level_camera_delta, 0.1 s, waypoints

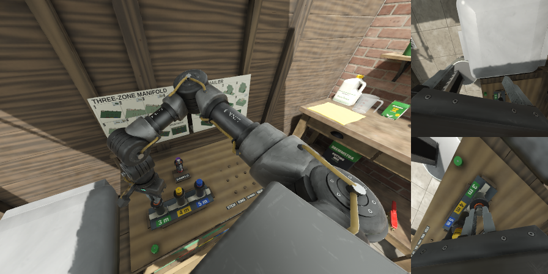R -200 530 263, 0 100 0, -97 0 25, 15. L -523 348 -23, 0 100 0, -7 0 100, 110. Base. Camera 694, 0 64 77, 100 0 0

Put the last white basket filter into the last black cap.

R500505500500499501497 L500500500 B500500500
